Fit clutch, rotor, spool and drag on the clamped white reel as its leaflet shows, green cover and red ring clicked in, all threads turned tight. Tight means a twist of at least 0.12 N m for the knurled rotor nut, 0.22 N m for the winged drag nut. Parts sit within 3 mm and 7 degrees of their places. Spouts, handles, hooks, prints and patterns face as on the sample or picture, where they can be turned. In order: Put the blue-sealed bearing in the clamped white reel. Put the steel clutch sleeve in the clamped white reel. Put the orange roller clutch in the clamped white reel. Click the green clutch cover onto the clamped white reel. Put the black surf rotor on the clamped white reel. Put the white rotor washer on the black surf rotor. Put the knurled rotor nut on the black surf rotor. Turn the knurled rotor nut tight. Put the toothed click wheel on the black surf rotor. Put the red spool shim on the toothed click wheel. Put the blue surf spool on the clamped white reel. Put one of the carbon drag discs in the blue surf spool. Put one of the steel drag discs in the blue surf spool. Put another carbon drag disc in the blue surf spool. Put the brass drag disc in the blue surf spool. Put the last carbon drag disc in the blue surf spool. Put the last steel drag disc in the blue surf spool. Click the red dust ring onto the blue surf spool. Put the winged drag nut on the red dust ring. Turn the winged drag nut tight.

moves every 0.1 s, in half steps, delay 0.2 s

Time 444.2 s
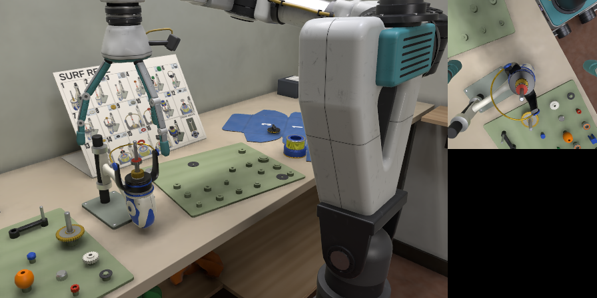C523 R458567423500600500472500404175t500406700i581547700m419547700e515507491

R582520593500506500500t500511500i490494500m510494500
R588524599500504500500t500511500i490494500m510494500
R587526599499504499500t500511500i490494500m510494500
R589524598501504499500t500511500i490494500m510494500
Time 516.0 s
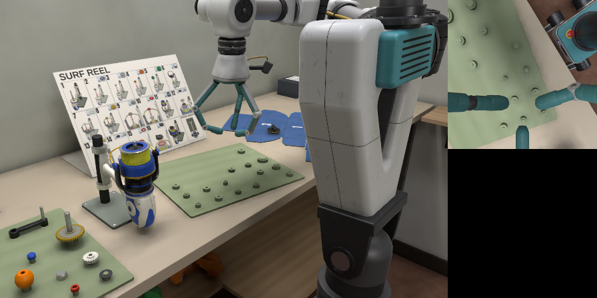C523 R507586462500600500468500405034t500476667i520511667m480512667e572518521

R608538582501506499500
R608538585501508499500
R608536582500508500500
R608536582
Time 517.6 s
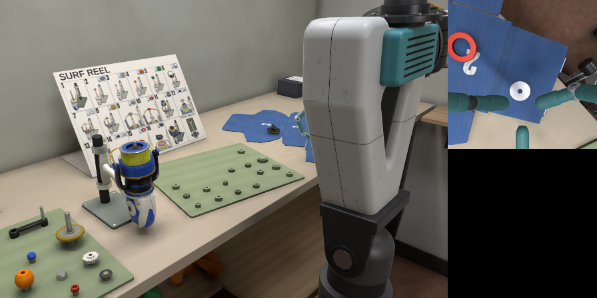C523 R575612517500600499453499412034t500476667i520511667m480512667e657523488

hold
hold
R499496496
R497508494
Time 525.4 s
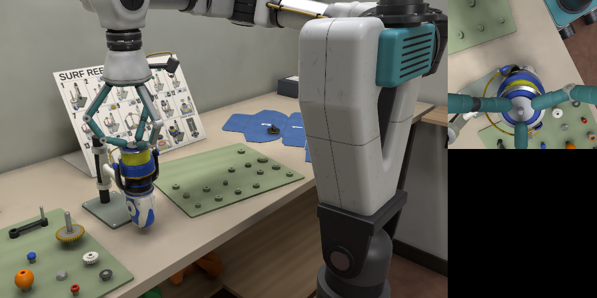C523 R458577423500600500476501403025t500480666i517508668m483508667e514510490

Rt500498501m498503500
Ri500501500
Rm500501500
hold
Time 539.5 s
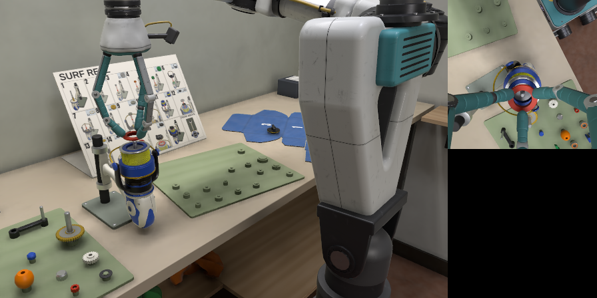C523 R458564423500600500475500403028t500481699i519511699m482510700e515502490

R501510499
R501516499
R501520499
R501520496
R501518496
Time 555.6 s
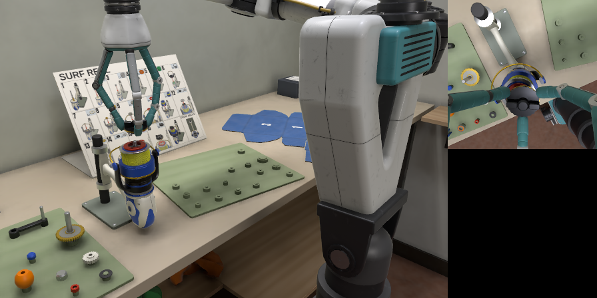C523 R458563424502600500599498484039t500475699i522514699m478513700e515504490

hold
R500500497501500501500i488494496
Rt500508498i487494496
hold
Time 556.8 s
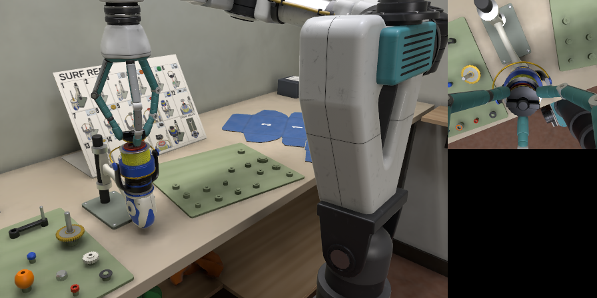C523 R458567423500600499599500487039t500475699i523514699m478514699e514507490

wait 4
R500500497
hold
hold
R500498497500460500500
R500498497500420500500
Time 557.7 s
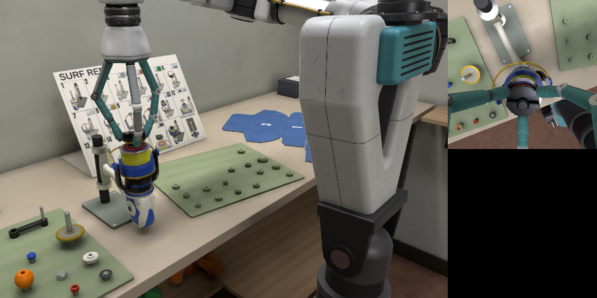C523 R458568423500600499599500487039t500475699i523514699m478513699e514507490

R501498496500390500500
R501498496500386500500m514492496
R500498497500418500500t500510498i486492496m516491495
R500498497500454500500t500511497i484491495m518490494
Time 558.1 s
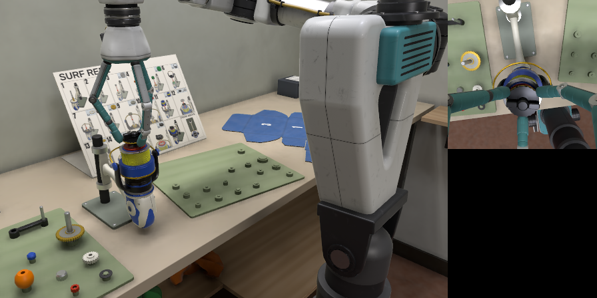C523 R458568423501600499598500521039t500475699i523514699m478513699e514508490

Rt500510498i486492496m516491495
Rt500508498i489493497m514493496
hold
hold
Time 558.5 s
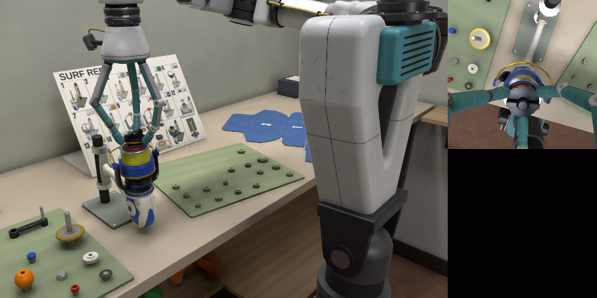C523 R458568423501600499583500555039t500475699i522514699m478513699e514510490

R500506497i488493497m513493496
R500510497
R500510497
R500506497
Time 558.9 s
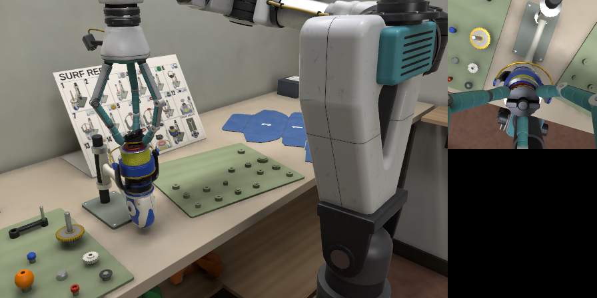C523 R458568423501600499583500555039t500475699i523513699m478513699e514510490

Ri487493496m515492495
Rt500510498i485492496m516491495
Rt500511497i484491495m518490494
Rt500512497i483490495m519490494
R500502497500512500500t500511497i484491495m517490494
R500502497500534500500m516491495
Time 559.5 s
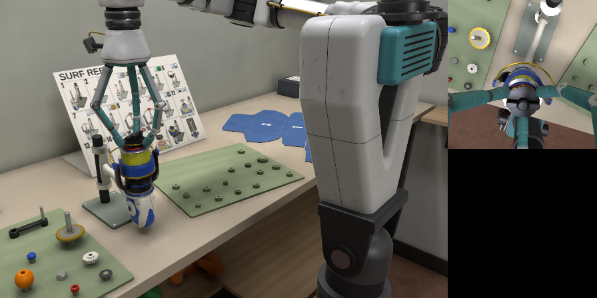C523 R458569423501600499583500555038t500475699i523513699m478513699e514510490

R500502497500564500500t500510497i485492495
R499502499501590499500i485492496
R499502499501610499500t500509498m515491496
R499502499501618499500i486492496
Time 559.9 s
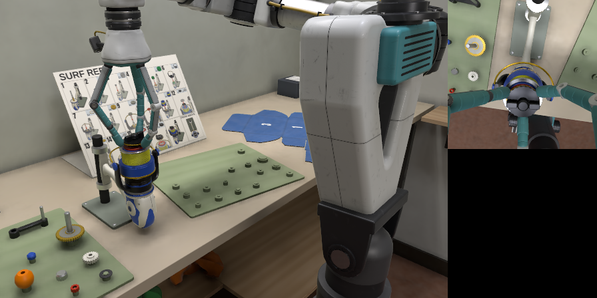C523 R458569423500600499593500536038t500475699i523513699m478513699e514510490

R501502499501622501500
R501502499501624501500
R501502499500624500500
R501502499500624500500
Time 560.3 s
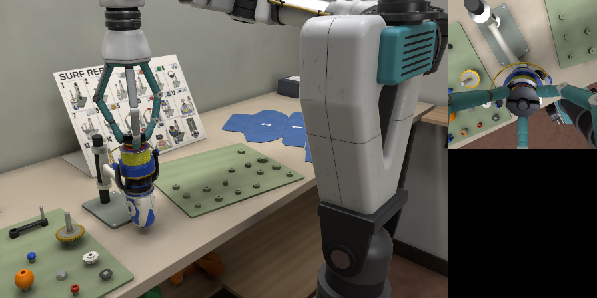C523 R458569423500600499595500470039t500475699i523513699m478513699e514508490

R501502499500624500500
R501502499500624500500
R501502499500624500500
R501502499500624500500
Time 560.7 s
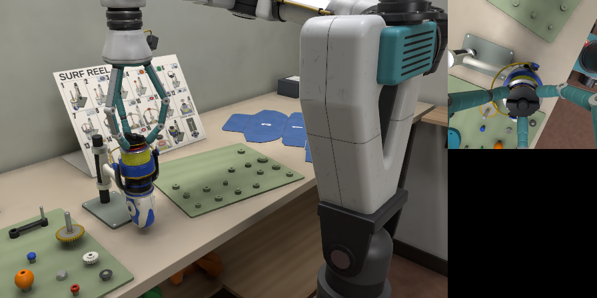C523 R458569423499600499553500415039t500475699i523513699m478513699e515506491

R501502499500624500500
R500502497499624499500
R500502497499602499500
R500502497500564500500
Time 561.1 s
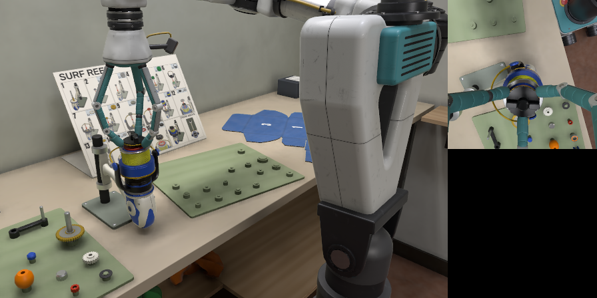C523 R458569423499600500485500401039t500475699i523513699m478513699e516503491

hold
R500502497501510499500i486494496m514491495
hold
hold
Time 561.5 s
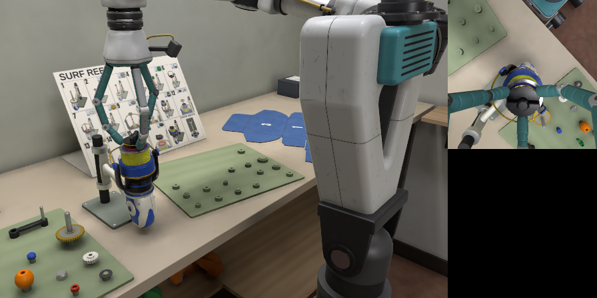C523 R458569423499600500450499413039t500475699i523513699m478513699e516501490

R501502499500496500500t500507498i489495497m511494497
R503502497500490500500t500502499i496498499m504498499
R500502497500466500500t500499500i501500500m500501500
R500502497500440500500t500498500i501500500m499501500
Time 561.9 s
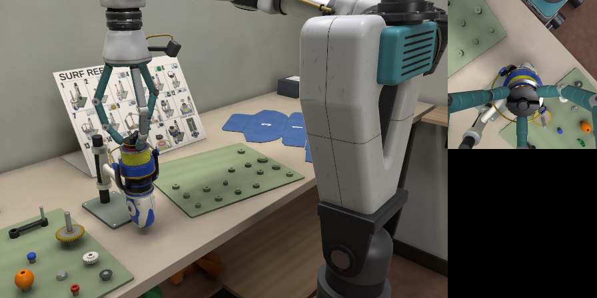C523 R458569423500600500451500413039t500475699i523514699m477513699e516501490

R500500497500408500500t500498500i502500500m499501500
R500498497500386500500t500497500i502501500m498501500
R500496497500372500500t500497500i503501500m498502500
R499498496500368500500t500497500i501501500m498502500
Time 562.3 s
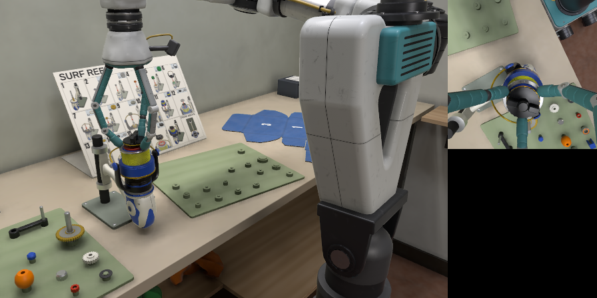C523 R458569423500600500486499401043t500472699i525515699m476514699e516502491

R499498496500366500500i501500500
R499498496500366500500
R500498497501366501500t500499501
R500498497501366501500
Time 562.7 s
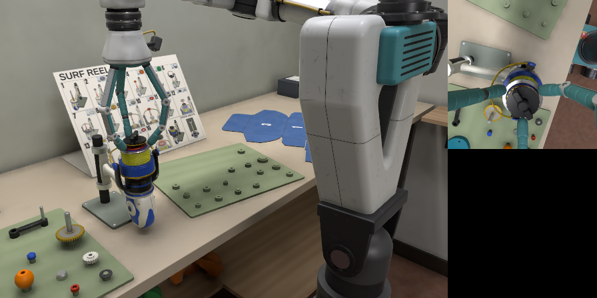C523 R458569423500600499558499418049t500469699i526515699m473516699e515506491

R501498496500366500500m499500500
R501498496500364500500i501501501
R500498497500364500500
R500498497500366500500
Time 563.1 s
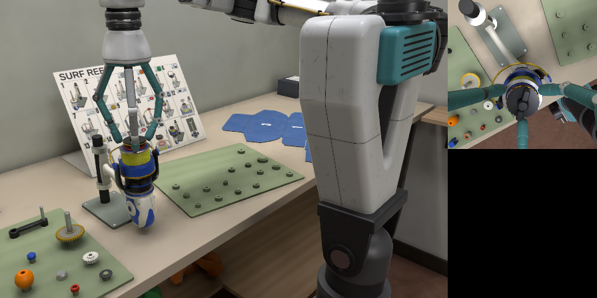C523 R458569423500600499598499483050t500468700i527515699m473516699e515508491

R499498496500366500500
R501498496500366500500
R501498496500366500500
R500498497500366500500
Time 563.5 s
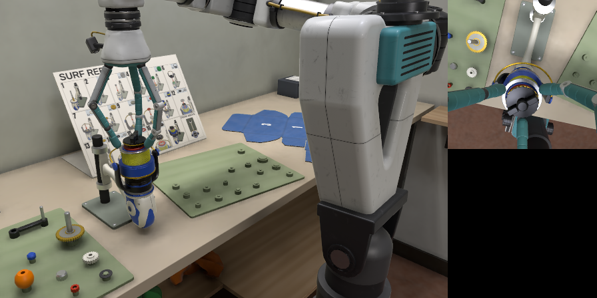C523 R458569423501600500582500557051t500468700i528516700m473516699e514510490

R500498497500366500500
R500498497500364500500e504490504
R500498497500364500500e504480501
R500498497500366500500
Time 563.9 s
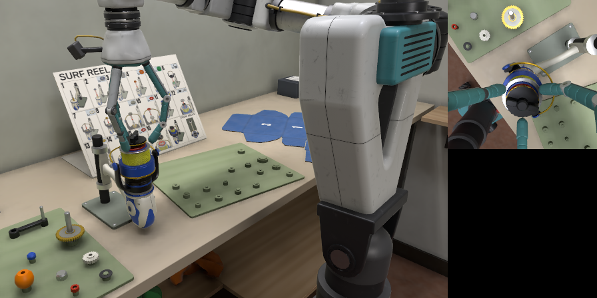C523 R458569423501600500518500598051t500468700i528516700m473516699e513512490

R501498496500366500500
R501498496500366500500
R500498497500366500500
R500498497500366500500
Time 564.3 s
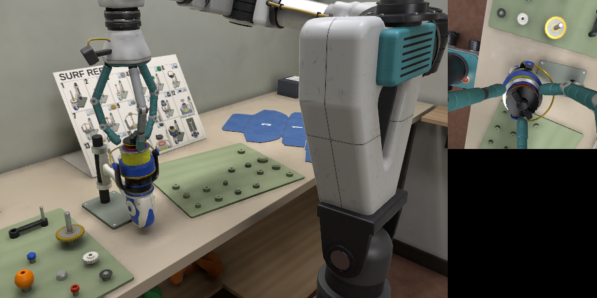C523 R458569423500600501443500582051t500468700i528516700m473516699e514510490

R500498497500366500500
R500498497500364500500
R500498497500364500500
R500498497500372500500
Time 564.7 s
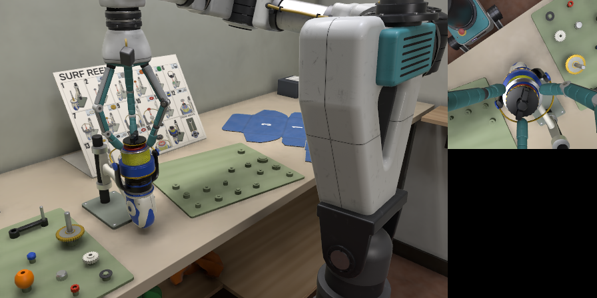C523 R458569423500600500402500519051t500468700i528516700m473516699e513512490

R500500497500410500500
R500500497500452500500
hold
R500498497
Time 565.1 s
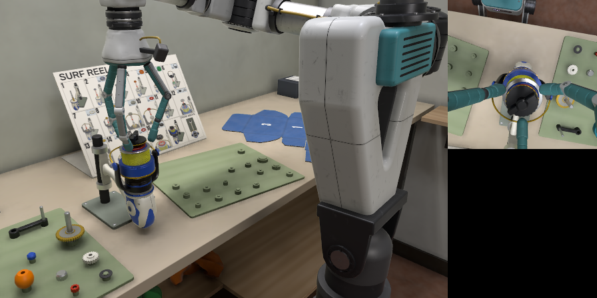C523 R458569423500600500411500455051t500468700i528516700m473516699e513514490

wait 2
Rt500506500i495497500m504498501
R500498497500504500500
R500498497500512500500t500506500i495497500m504498500
R500498497500524500500t500501500i499499500
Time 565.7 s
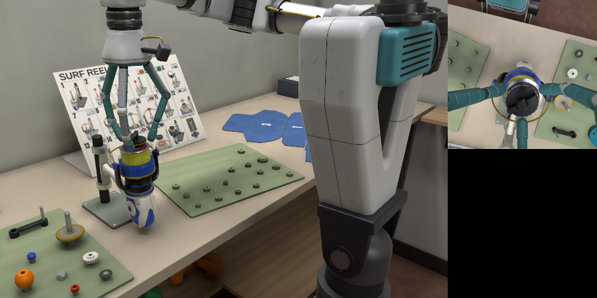C523 R458569423500600500413500452049t500470700i527516700m473515699e513514490

R500498497501550499500t500505498i494496498m506496498
R500498497501578499500t500510497i488494496m511493497
R500498497500606500500t500512497i484492495m513492496
R500498497501624501500t500511497
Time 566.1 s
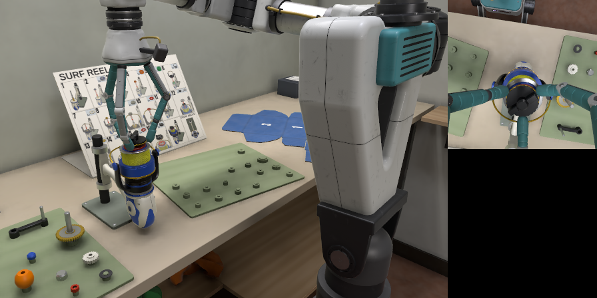C523 R458569423500600500407500463041t500473700i524513700m477514699e513514490

R500498497500636500500i485493496
R500498497500640500500t500507498i490496497m508495498
R500498497500642500500t500508498i489495497m508494497
R500498497500642500500t500509498i488494497m510493497
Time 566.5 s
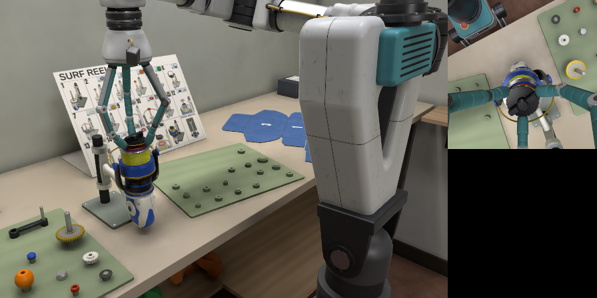C523 R458569423500600500404500528038t500475699i523512699m478513699e513512490

R500498497500642500500t500510497i486494496m511493496
R500498497500640500500t500511497m512492496
R500498497500640500500
R500498497500642500500i486493496
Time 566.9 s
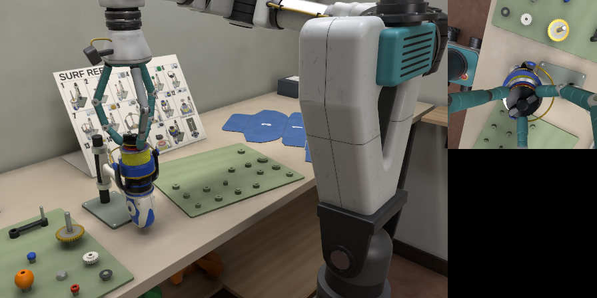C523 R458569423500600500455500589039t500474699i523513699m478513699e514511490

R500498497500642500500e506482503
R500498497500642500500
R500498497500642500500
R500498497500642500500
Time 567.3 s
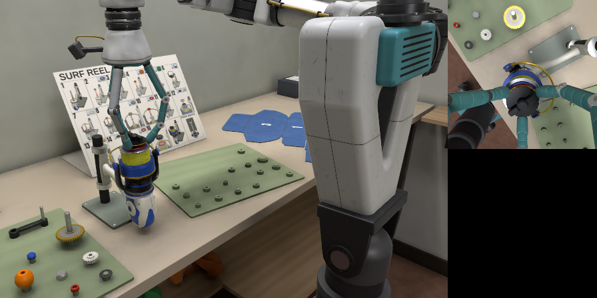C523 R458569423500600500535500594038t500475699i522513699m478513699e514508490

R500498497500642500500
R501498499500640500500
R500498497500640500500
R500498497500642500500
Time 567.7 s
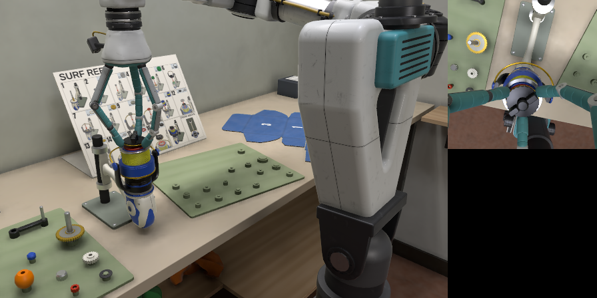C523 R458569423500600499592500538038t500475699i522513699m478513699e515505491

R500498497500642500500
R500498497500642500500
R500498497500642500500
R500498497500642500500
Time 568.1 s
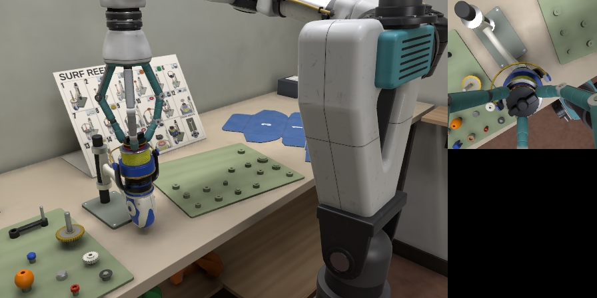C523 R458569423500600499591500459038t500475699i522513699m478513699e516502490

R500498497500642500500
R500498497500640500500e507466493
R500498497500640500500
R501498496500634500500
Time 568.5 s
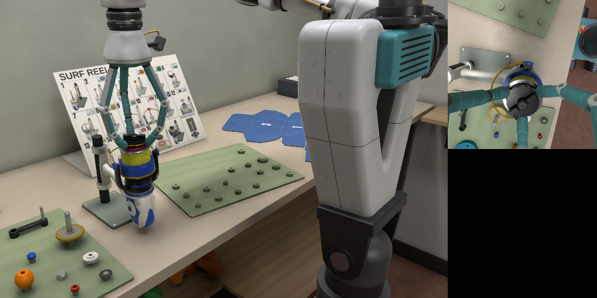C523 R458569423499600500532500405038t500475699i522513699m478513699e517497490

R500498497500596500500t500510498i485492495m513493496
R500498497500552500500
hold
hold
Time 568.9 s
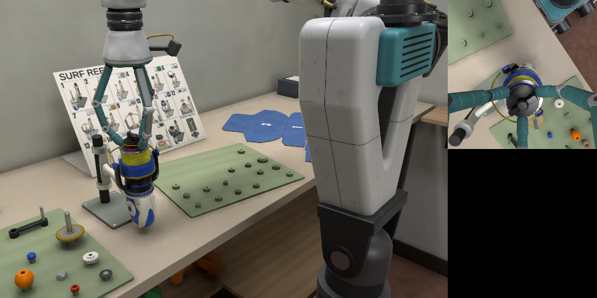C523 R458569423499600500459500409038t500475699i522513699m478513699e518492488

hold
hold
R500498497500498500500t500505499i493496498m506496498
R500498497500490500500t500501500i500500501m500500501
R500498497500466500500t500499500i501500500m499500500
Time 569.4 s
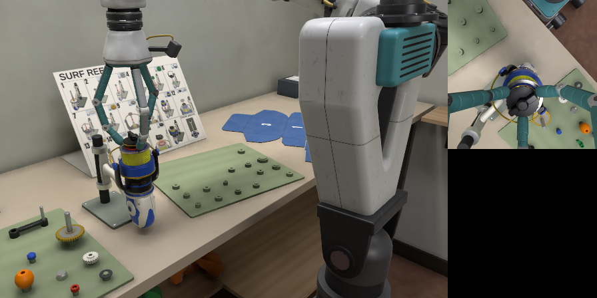C523 R458569423499600500452500412038t500475699i522513699m478513699e518491488

R500498497500440500500t500498500i501501500m499501500
R500498497500408500500i501501499m499501499
R500498497500386500500t500498500i502501500m498502500
R500498497500374500500t500497500i502501500
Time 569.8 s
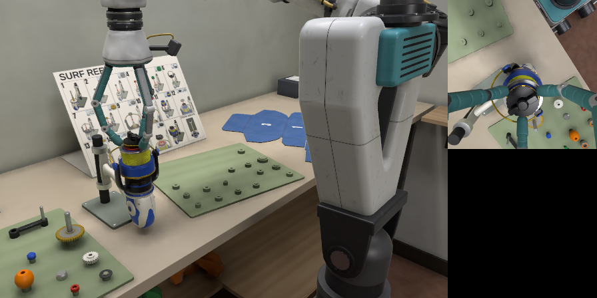C523 R458569423499600500472500404043t500472699i524514700m476514699e518492489

R500498497500370500500i502501500m498501500
R500498497500368500500t500498500m498501500
R501498496500366500500i501500500
R501500496501366501500i501500500m499500500
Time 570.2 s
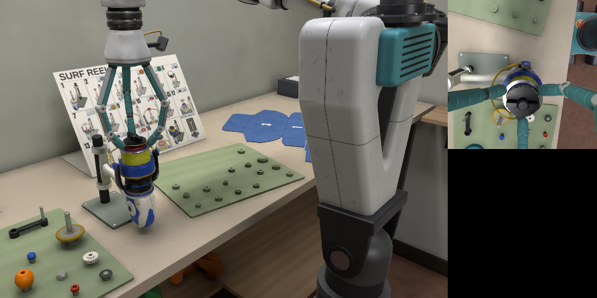C523 R458569423500600499542499409048t500469699i527516699m474516699e517497490

R500498494501366501500
R500498497501366501500
R500498497501366501500
R500498497500366500500
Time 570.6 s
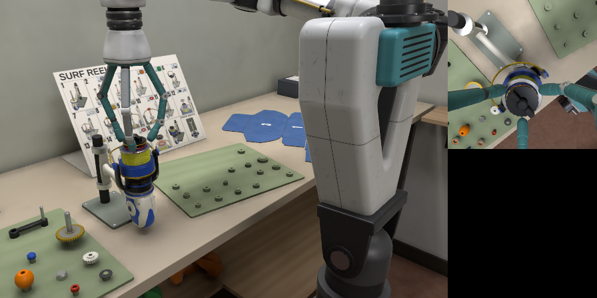C523 R458569423500600499594500465050t500469699i527516699m473516699e516502490

R500500497501368499500
R500498497500368500500
R500498497500368500500
R500498497500366500500
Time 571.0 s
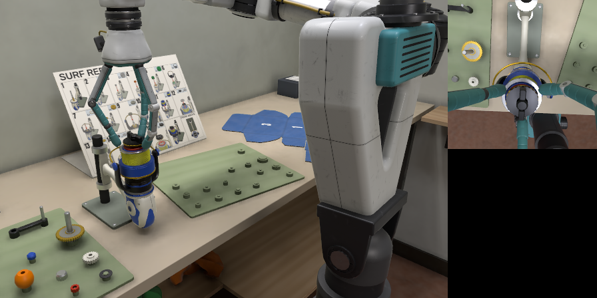C523 R458569423501600499592500540050t500469699i527516699m473516699e515505490

R500498497501366501500
R499498496501366501500
R501500496500366500500
R500500497500368500500
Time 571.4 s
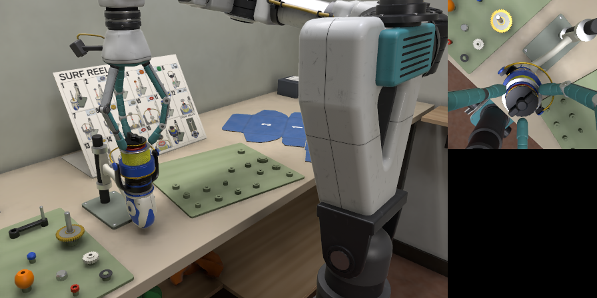C523 R458569423500600500537500593050t500469699i527516699m473516699e514508490

R500498497500368500500
R500498497500366500500
R501498496500366500500
R500500497500366500500
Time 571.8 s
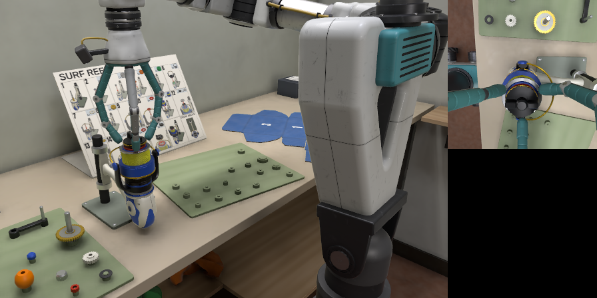C523 R458569423500600500462500593050t500469699i527516699m473516699e514510490

R500498497500366500500
R500498497500366500500
R500498497501368501500
R500498497501368501500
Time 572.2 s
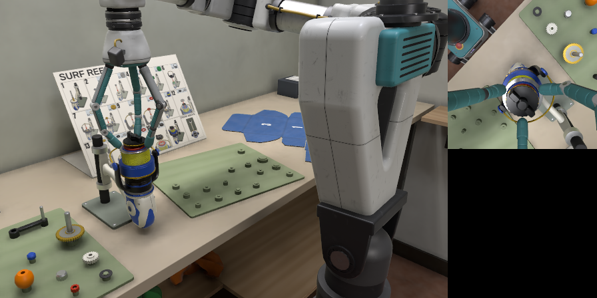C523 R458569423500600500408500539050t500469699i527516699m473516699e513512490

R500498497500374500500
R500498497501410499500
R500500497501450499500
hold
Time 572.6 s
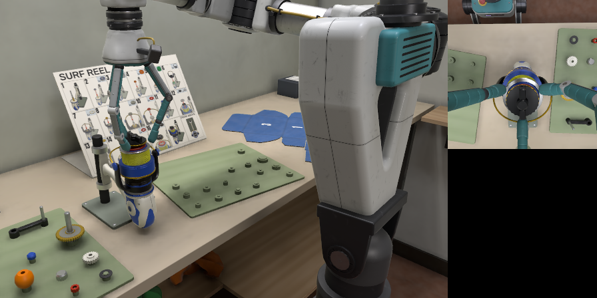C523 R458569423500600500406500466050t500469699i527516699m473516699e513514490

hold
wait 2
R500498497500504500500t500504500i496498500m504498500
R500498497500506500500
R500498497500514500500t500504500i496498500m504498500
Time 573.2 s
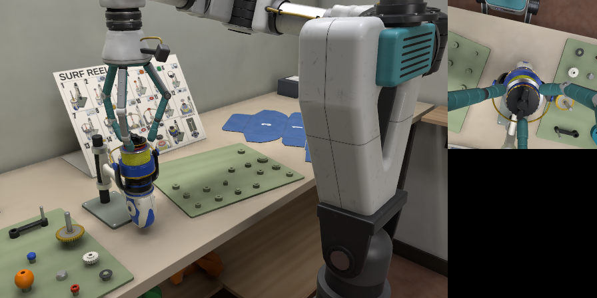C523 R458569423500600500411500454050t500469699i527516699m473516699e513514490

R500498497500524500500t500504500i496498500m504498500
R500498497500550500500t500504500i496498500m503498500
R501498496500576500500t500502499i496498499m503497499e507474504
R500498494501604501500t500506498i491495497m508494497e510454502
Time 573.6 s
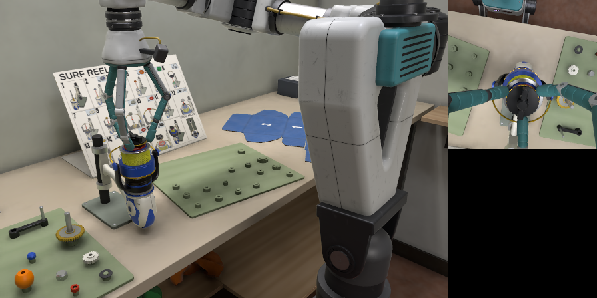C523 R458569423500600500408500460041t500473699i524513699m477514699e513514490

R500498497501624501500t500511497i486492496m514492496
R500498497500636500500i486493496m513492496
R500498497500640500500
R500498497500640500500
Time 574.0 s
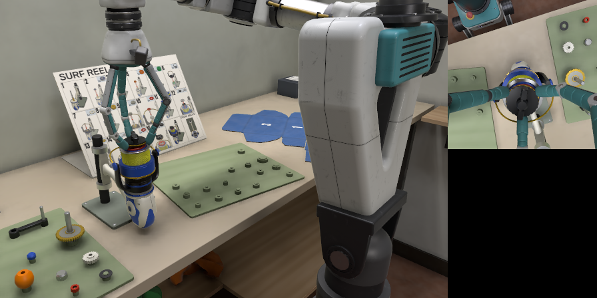C523 R458569423500600501401500511038t500474699i523512699m478513699e514509490

R500498497500640500500
R500498497500640500500e507478502
R500498497500642500500
R500498497500642500500
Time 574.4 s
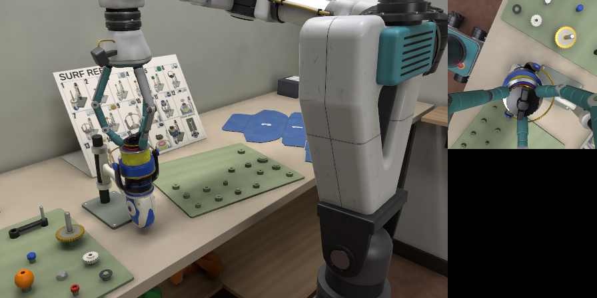C523 R458569423500600501440500580038t500475699i522513699m478513699e514506490

R500498497500642500500
R500498497500640500500
R500498497500640500500
R500498497500640500500
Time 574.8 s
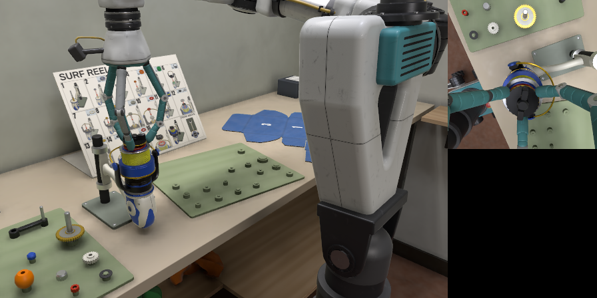C523 R458569423501600500517500598038t500475699i522513699m478513699e516502490

R500498497501640501500
R500498497501642499500
R500498497500642500500e509472497
R500498497500642500500
